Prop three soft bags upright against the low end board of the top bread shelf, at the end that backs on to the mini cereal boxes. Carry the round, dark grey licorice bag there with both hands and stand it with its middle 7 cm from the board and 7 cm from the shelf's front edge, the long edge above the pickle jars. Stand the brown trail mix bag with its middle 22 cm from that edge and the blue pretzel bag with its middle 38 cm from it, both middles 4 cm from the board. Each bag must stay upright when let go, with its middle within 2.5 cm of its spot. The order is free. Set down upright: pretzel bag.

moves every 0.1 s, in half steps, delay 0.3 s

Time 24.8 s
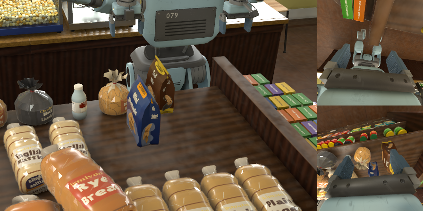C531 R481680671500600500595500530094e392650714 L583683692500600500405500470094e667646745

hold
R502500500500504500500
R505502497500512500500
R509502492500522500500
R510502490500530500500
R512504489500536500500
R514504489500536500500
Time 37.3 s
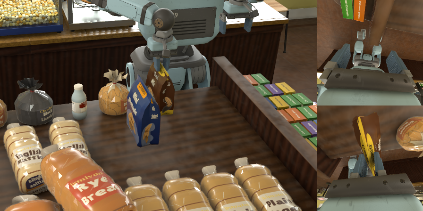C531 R513701643500600500405500470022e427640691 L583683692500600500405500470094e667646745

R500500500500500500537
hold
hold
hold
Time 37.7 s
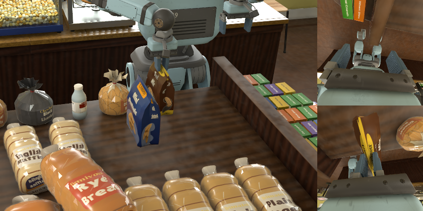C531 R513701643500600500405500470016e427640691 L583683692500600500405500470094e667646745

hold
hold
R500504500
R499520496
R497538495
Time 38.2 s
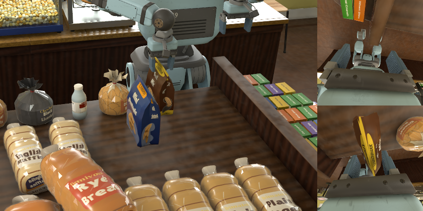C531 R513701643500600500405500470056e427640691 L583683692500600500405500470094e667646745

R497542495
R499534494
R500518498
hold
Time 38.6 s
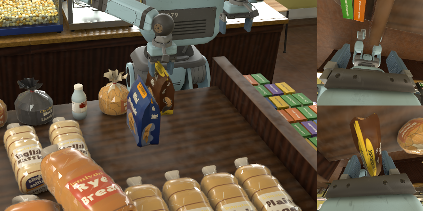C531 R513707642500600500405500470056e427642690 L583683692500600500405500470094e667646745

hold
R500498500500502500497
hold
R502500500500500500497
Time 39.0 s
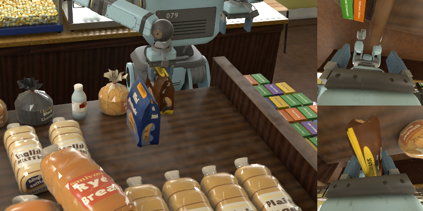C531 R513710641500600500405500470056e427644689 L583683692500600500405500470094e667646745

hold
R500500500500500500497
hold
R500500500500500500497
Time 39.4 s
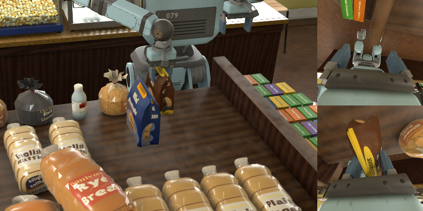C531 R513710641500600500404500471050e427644689 L583683692500600500405500470094e667646745

R500500500
R500500500500500500497
hold
R500500500500500500497
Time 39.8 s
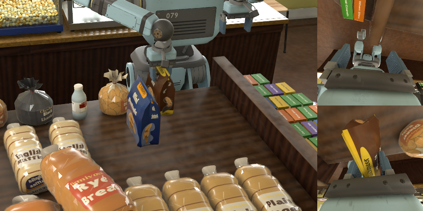C531 R513710641500600500404500471044e427644689 L583683692500600500405500470094e667646745

hold
R500500500500500500497
hold
R500500500500500500497
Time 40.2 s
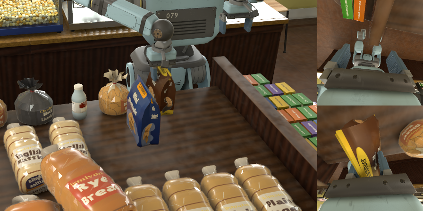C531 R513710641500600500404500471038e427644689 L583683692500600500405500470094e667646745

hold
R500500500500500500497
hold
R500500500500500500497
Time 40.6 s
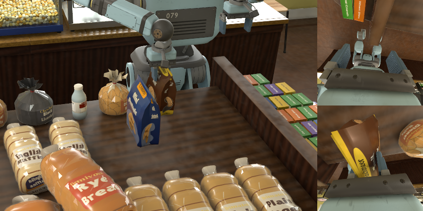C531 R513710641500600500404500471032e427644689 L583683692500600500405500470094e667646745

hold
R502500500500500500497
hold
R500500500500500500497
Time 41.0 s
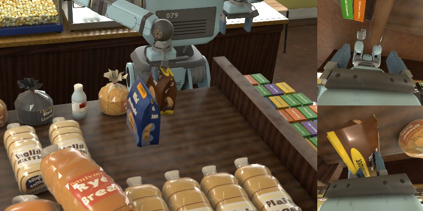C531 R513710641500600500404500471026e427644689 L583683692500600500405500470094e667646745

hold
R500500500500500500497
hold
R500500500500500500497
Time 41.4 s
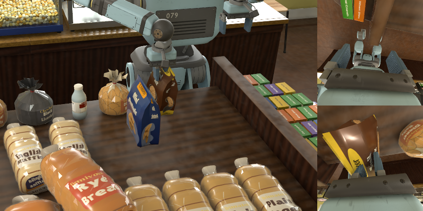C531 R513710641500600500404500471020e427644689 L583683692500600500405500470094e667646745

hold
R500500500500500500497
hold
R500500500500500500497
